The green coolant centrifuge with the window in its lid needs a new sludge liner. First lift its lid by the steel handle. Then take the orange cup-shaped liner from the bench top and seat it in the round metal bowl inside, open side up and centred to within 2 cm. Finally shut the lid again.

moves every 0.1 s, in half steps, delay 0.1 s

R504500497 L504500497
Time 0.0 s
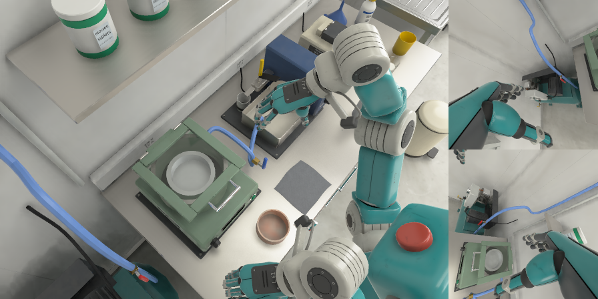C562 R525614317500600500400500494063t510492581i514569582m503570583r492570580l481569568e572622319 L512633259500600500600500506063t510508581i514431582m503430583r492430580l481431568e547628219

hold
R500500500500504502500
R497502505503508506500
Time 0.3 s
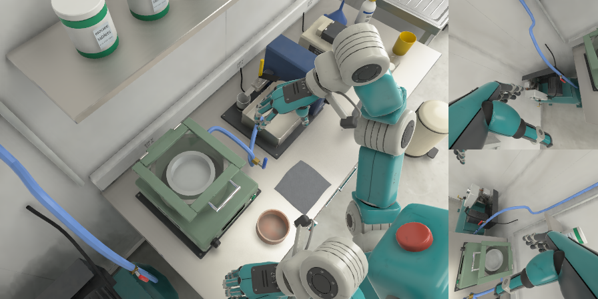C562 R525614317500600500400500495063t510492581i514569582m503570583r492570580l481569568e572622319 L512633259501600500600499506063t510508581i514431582m503430583r492430580l481431568e547628219

R492502510505514507500e498508511
R488502514506520511500e495510515
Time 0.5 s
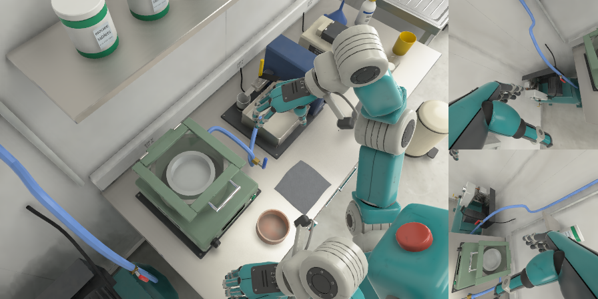C562 R524615318498600501400498498063t510492581i514569582m503570583r492570580l481569568e573622320 L512633259501600500600499506063t510508581i514431582m503430583r492430580l481431568e547628219

R483500517506524519500e498514521
R478496522507528527500e501518524
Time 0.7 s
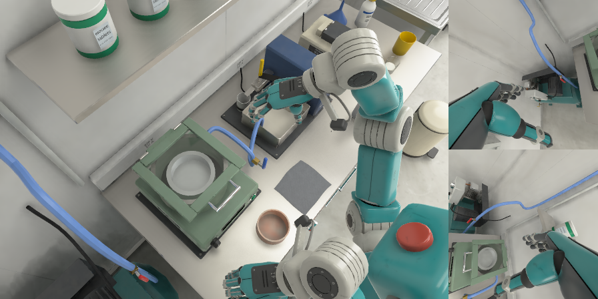C562 R522615320494600504400493506063t510492581i514569582m503570583r492570580l481569568e572623321 L512633259501600500600499506063t510508581i514431582m503430583r492430580l481431568e546628219

R475490527509530537500e501522528
R471484532507532548500e500528533
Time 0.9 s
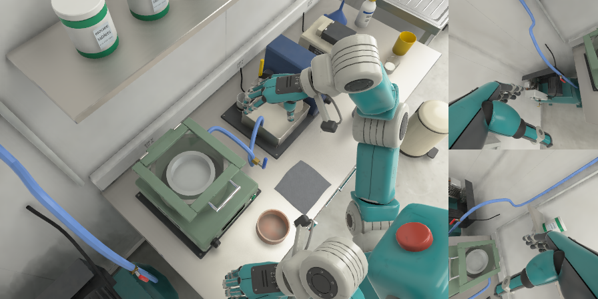C562 R519615323483598507403482517063t510492581i514569582m503570583r492570580l481569568e573625324 L512633259501600500600499506063t510508581i514431582m503430583r492430580l481431568e546628219

R470474536503532560500e499536539
R469462540500528575500e498544545
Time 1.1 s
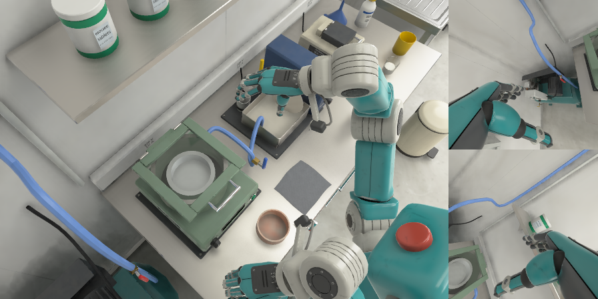C562 R515612327466593512411464527063t510492581i514569582m503570583r492570580l481569568e573627327 L512633259501600500600499506063t510508581i514431582m503430583r492430580l481431568e547628219

R470454544494522589500e499556549
R475452541490510600500e497570551
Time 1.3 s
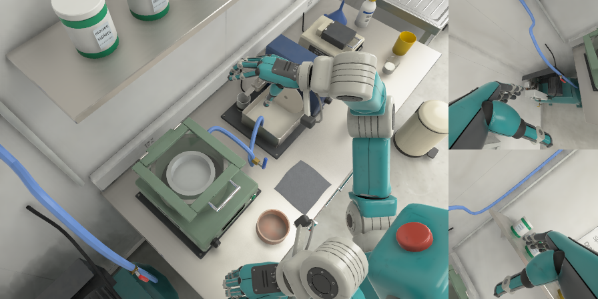C562 R510608332442580516428441535063t510492581i514569582m503570583r492570580l481569568e573632332 L512633259501600500600499506063t510508581i514431582m503430583r492430580l481431568e547628219

R486456531491494605500
R503468514496478607500
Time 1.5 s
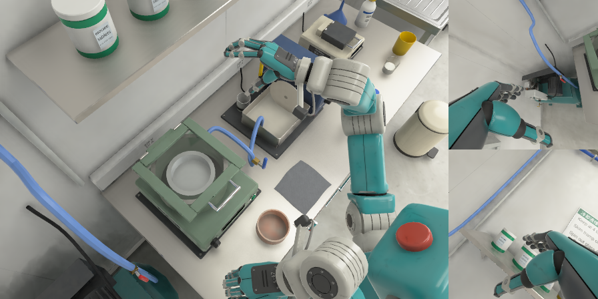C562 R507602337418555515454420539063t510492581i514569582m503570583r492570580l481569568e573639337 L512633259501600500600499506063t510508581i514431582m503430583r492430580l481431568e547628219

R521488490500462598500
R532516463508450584500
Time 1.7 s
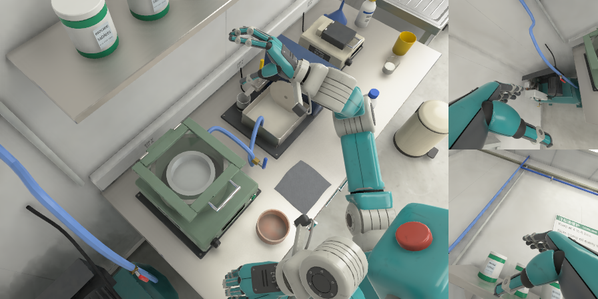C562 R507599338402520505484409537063t510492581i514569582m503570583r492570580l481569568e573649342 L512633259501600500600499506063t510508581i514431582m503430583r492430580l481431568e547628219

R534550445514442564500
R530588431518436543500
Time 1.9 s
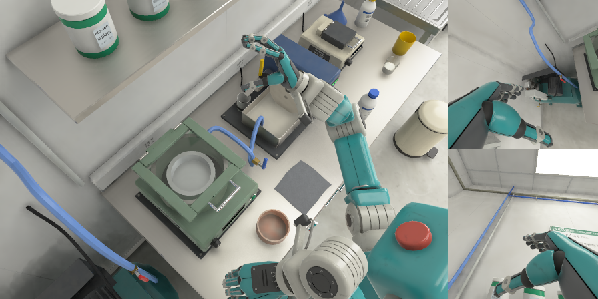C562 R510601333401492487504406533063t510492581i514569582m503570583r492570580l481569568e573660345 L512633259501600500600499506063t510508581i514431582m503430583r492430580l481431568e547628219

R520620425521438523500e517618491
R505648430518450501500
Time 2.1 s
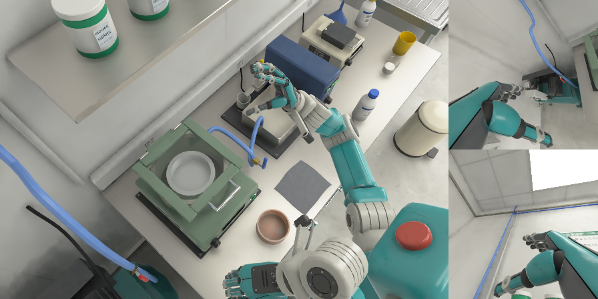C562 R513611325409480464510404528063t510492581i514569582m503570583r492570580l481569568e573673346 L512633259501600500600499506063t510508581i514431582m503430583r492430580l481431568e547628219

R480676449512474475500
R456702480504506457500
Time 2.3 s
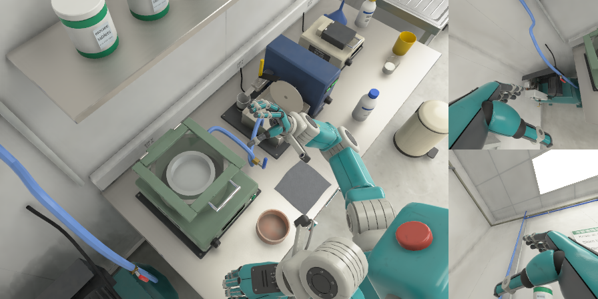C562 R513627318415485449503403523063t510492581i514569582m503570583r492570580l481569568e576685344 L512633259501600500600499506063t510508581i514431582m503430583r492430580l481431568e546628219

R447720512501538441500
R462722534505558432500e571542464
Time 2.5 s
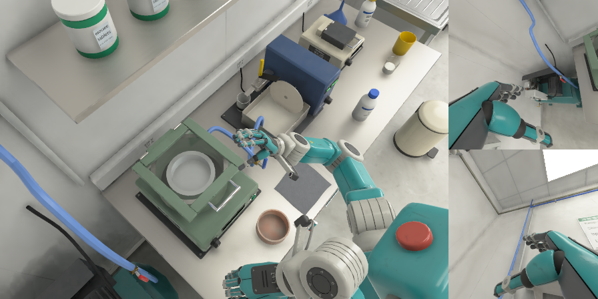C562 R507650318411500455488403523063t510492581i514570582m503570583r492570580l481569568e581695340 L512633259501600500600499506063t510508581i514431582m503430583r492430580l481431568e546628219

R490710543515562428500e570518473
R518690543520558431500e565506476
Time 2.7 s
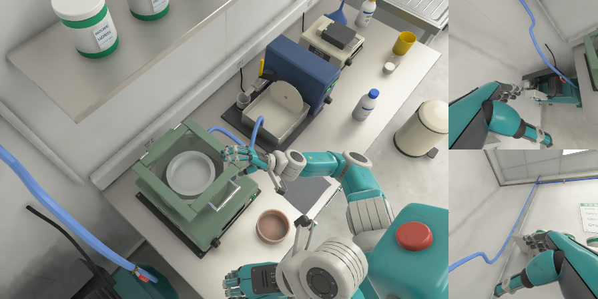C562 R503673322406525476469408525063t510492581i514570582m503570583r492570580l481569568e589701335 L512633259501600500600499506063t510508581i514431582m503430583r492430580l481431568e546628219

R540668537522550433500e555500477
R554640527521540439500e547494481
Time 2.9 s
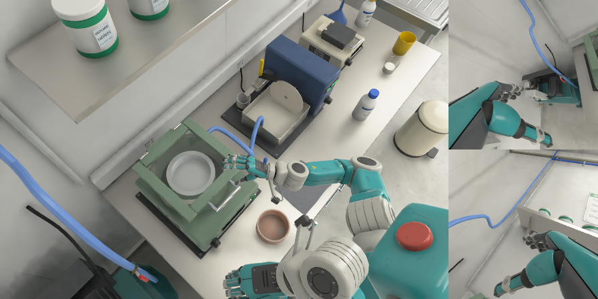C562 R506694327412548497453416526063t510492581i514570582m503570583r492570580l481569568e596702332 L512633259501600500600499506063t510508581i514431582m503430583r492430580l481431568e547628219

R557612520519530448500e540490486
R553582512517522458500
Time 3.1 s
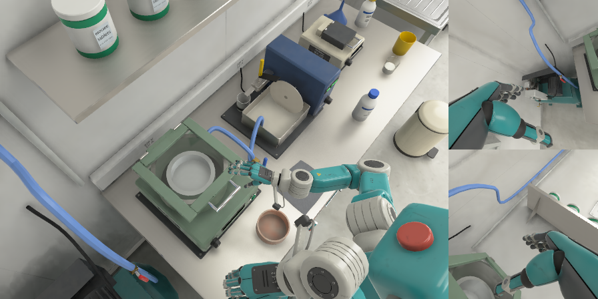C562 R512708331425565512440425528063t510492581i514569582m503570583r492570580l481569568e601702330 L512633259501600500600499506063t510508581i514431582m503430583r492430580l481431568e546628219

R542556508513516471500
R527532503507508482500
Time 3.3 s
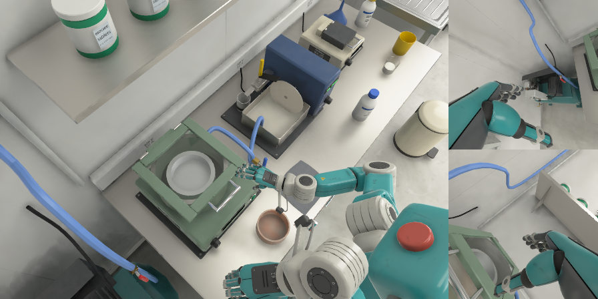C562 R518716332436574521432433528063t510492581i514570582m503570583r492570580l481569568e605701328 L512633259501600500600499506063t510508581i514431582m503430583r492430580l481431568e546628219

R514514501502504491500
hold
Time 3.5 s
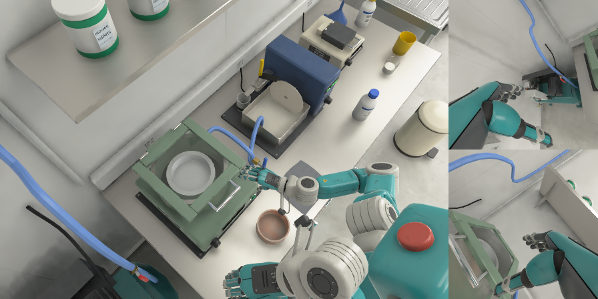C562 R520719333440577524429436529063t510492581i514570582m503570583r492570580l481569568e607701327 L512633259501600500600499506063t510508581i514431582m503430583r492430580l481431568e546628219

hold
hold
hold
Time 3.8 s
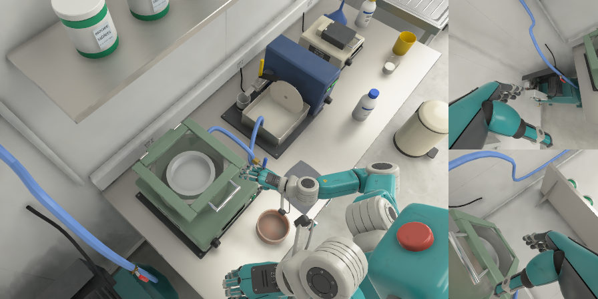C562 R520719333441577524429436529063t510492581i514570582m503570583r492570580l481569568e607700327 L512633259501600500600499506063t510508581i514431582m503430583r492430580l481431568e546628219

hold
R503496495
R505496495
hold
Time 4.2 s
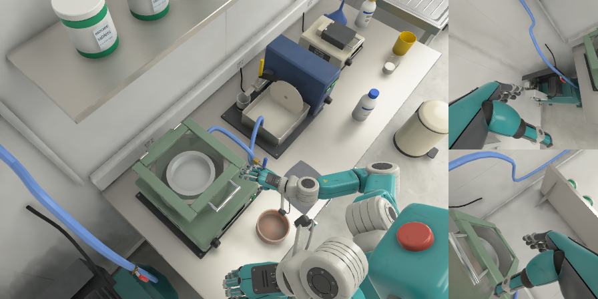C562 R520719333441577524429436529063t510492581i514570582m503570583r492570580l481569568e607700327 L512633259501600500600499506063t510508581i514431582m503430583r492430580l481431568e546628219

hold
hold
R502504498e502530477 L504506497e489518508
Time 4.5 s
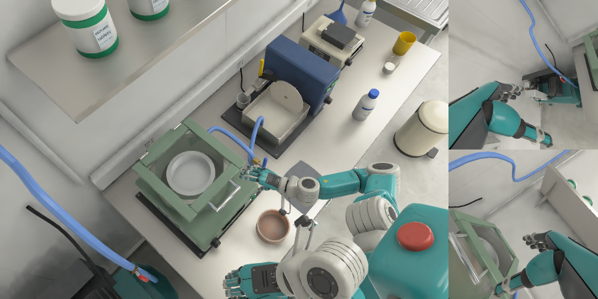C562 R520719333441577524429436529063t510492581i514570582m503570583r492570580l481569568e607700327 L512633259501600500600499506063t510508581i514431582m503430583r492430580l481431568e546628219

R502516498e502566447 L504518497e485534509
R502526498e498580437 L503526495e491538508
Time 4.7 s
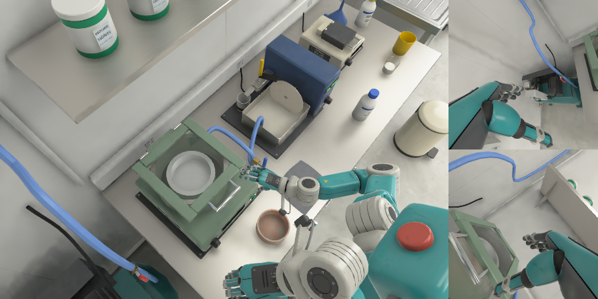C562 R520720333441577524429436529063t510492581i514570582m503570583r492570580l481569568e607702325 L512634259500600500600500506063t510508581i514431582m503430583r492430580l481431568e546630220

R503524495e494568446 L503524495e497528505
Re492544459
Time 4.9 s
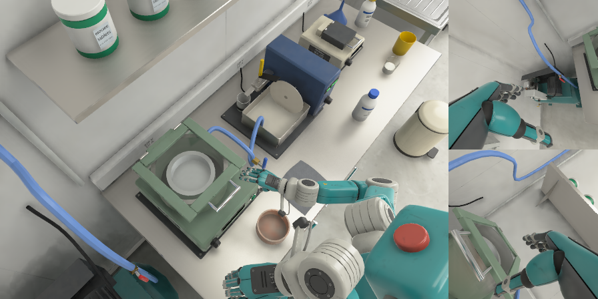C562 R520722333441577524429436529063t510492581i514570582m503570583r492570580l481569568e608711318 L512636259501600500600499506063t510508581i514431582m503430583r492430580l481431568e544634220

hold
hold
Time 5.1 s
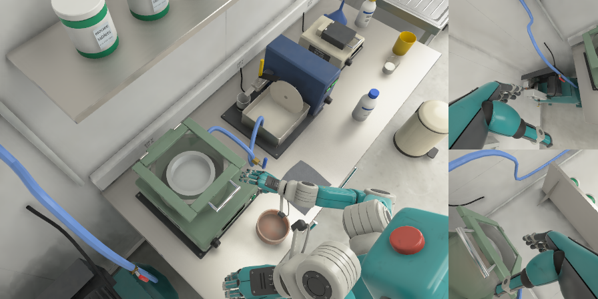C562 R520724333441577524429436529063t510492581i514570582m503570583r492570580l481569568e607716314 L512638259501600500600499506063t510508581i514431582m503430583r492430580l481431568e544635221

R502500500
L504500497
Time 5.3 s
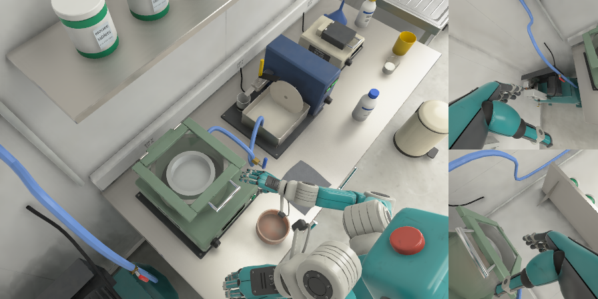C562 R520724333441577524429436529063t510492581i514570582m503570583r492570580l481569568e607716313 L512638259500600500600500506063t510508581i514431582m503430583r492430580l481431568e545635221

hold
Re500496508
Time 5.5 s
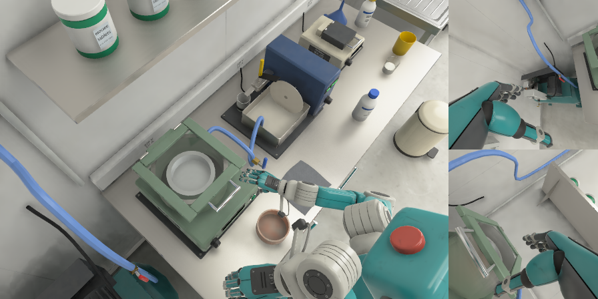C562 R520724333441577524429436529063t510492581i514570582m503570583r492570580l481569568e607716313 L512638259500600500600500506063t510508581i514431582m503430583r492430580l481431568e544635221

Re503482528
Re505470546
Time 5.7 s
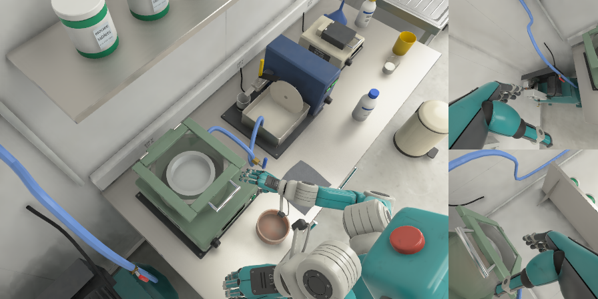C562 R520724333441577524429436529063t510492581i514570582m503570583r492570580l481569568e607716313 L512638259501600500600499506063t510508581i514431582m503430583r492430580l481431568e544635221

Re502462553
Re498458553
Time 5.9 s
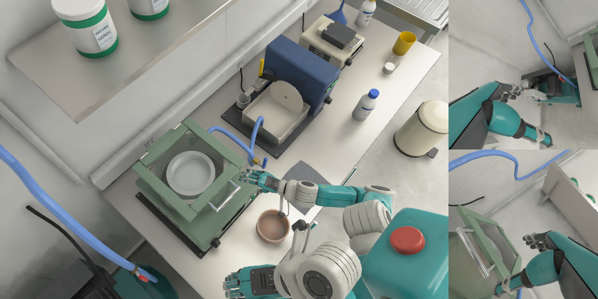C562 R520724333441577524429436529063t510492581i514570582m503570583r492570580l481569568e608713318 L512638259501600500600499506063t510508581i514431582m503430583r492430580l481431568e545635221

Re494456552
Rt500504501i500497501m500495500r500495500l500497502e489456549 L503500495
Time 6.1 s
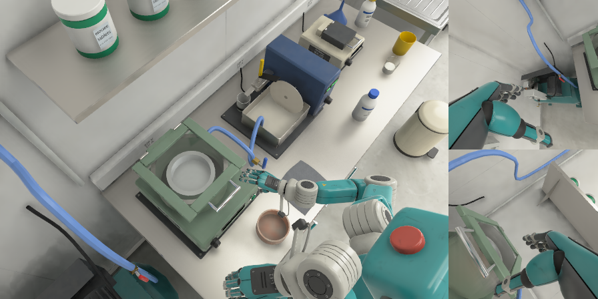C562 R520724333441577524429436529063t510492581i514570582m503570583r492570580l481569568e608708323 L512638259500600500600500506063t510508581i514431582m503430583r492430580l481431568e544635221

R501502494500502502500t500512501i500488501m500488500r500488500l500491504e487478529
R496506491503504506500t500513501m500488500r500488500l500490504e488508502
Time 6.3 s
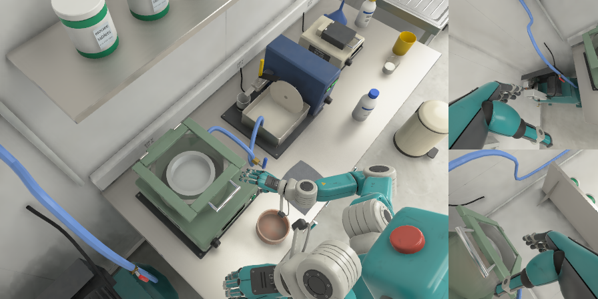C562 R520724333441577524429436529063t510493582i514569582m503569583r492569580l481568568e607704328 L512638259500600500600500506063t510508581i514431582m503430583r492430580l481431568e544635220

R492514487504510509500t500511500i500490500m500488500r500488500l500491502
R486522482506514511500t500509499i500492499m500489500r500490500l500492501
